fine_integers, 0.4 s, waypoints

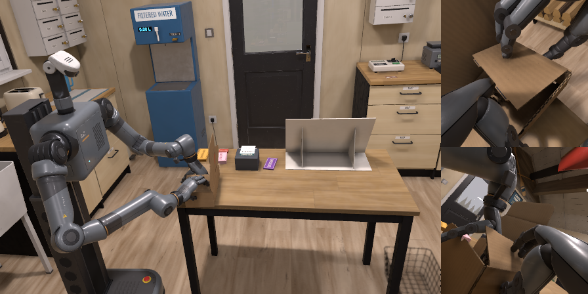R 520 40 891, 38 65 -66, 46 49 74, 58, tips 16 9 123, 27 83 125, 6 83 124, -16 85 121. L 480 145 841, -37 9 -92, -91 17 38, 96, tips 17 13 121, 29 -104 124, 6 -107 124, -18 -107 121. Base. Camera 806 -1220 1725, -12 89 -44, 99 9 -8
52025,3990,89077,9114,25771,12060,5756,1596,927,12345,2687,8323,12469,560,8344,12447,-1602,8524,12093,48006,14528,84096,18319,-22093,-4540,9600,1715,1291,12147,2888,-10428,12409,560,-10744,12432,-1798,-10682,12074,0,0,0

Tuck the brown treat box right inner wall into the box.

52329,5231,88454,6824,27934,9571,4417,1680,1099,12351,2687,8222,12469,560,8153,12446,-1502,7724,12093,47466,14544,82365,17715,-21668,-5157,9600,1721,1247,12238,2884,-10590,12321,460,-11729,12369,-1813,-10748,12073,0,0,0
